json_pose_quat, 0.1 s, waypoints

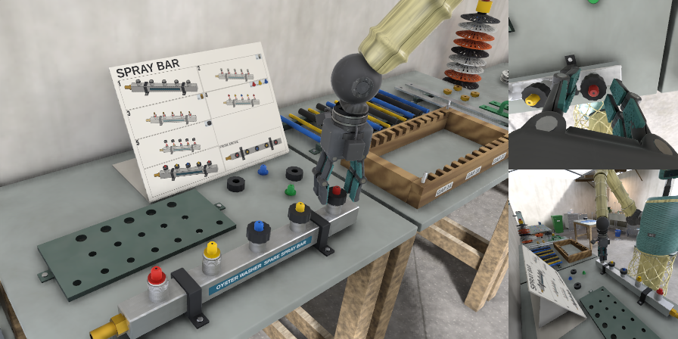R 611 -192 108, -1 0 -100, -62 -79 1, 54. Base. Camera 273 530 613, 52 -68 -52, -77 -63 6
{"arm": {"position": [0.611, -0.192, 0.108], "rotation": [0.002, 0.945, -0.326, -0.002], "gripper": 0.054}, "base": [0.000, 0.000, 0.000]}

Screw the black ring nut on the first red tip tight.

{"arm": {"position": [0.610, -0.192, 0.108], "rotation": [0.002, 0.981, -0.192, -0.003]}}
